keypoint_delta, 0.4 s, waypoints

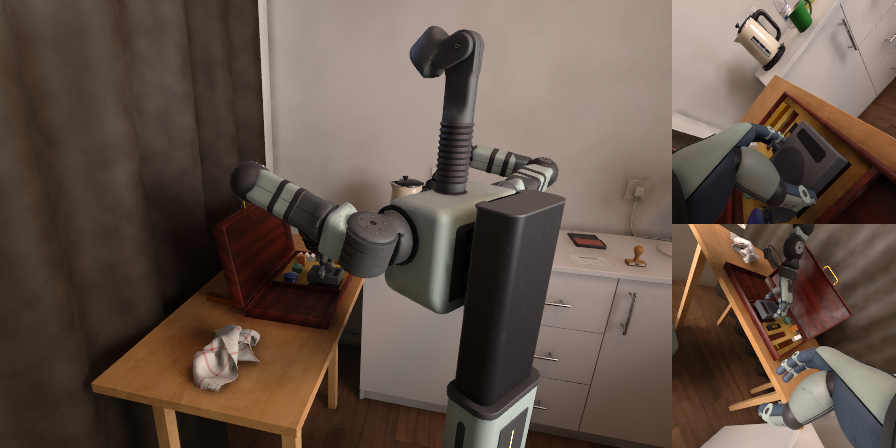R 271 473 1311, 0 100 -1, -100 0 -4, 40, tips 13 13 104, 20 66 105, 5 66 105, -8 34 55. L -27 583 1175, 1 100 0, -25 0 -97, 65, tips 13 -2 105, 20 -79 106, 5 -79 105, -9 -35 47. Base. Camera 637, 0 34 94, 100 -1 0

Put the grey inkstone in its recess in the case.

R500500500505500500496500499t500500500i500500500m500500500r500500500 L500507499503500514495500485t501477499i499512501m499513499r500500500 B500500500
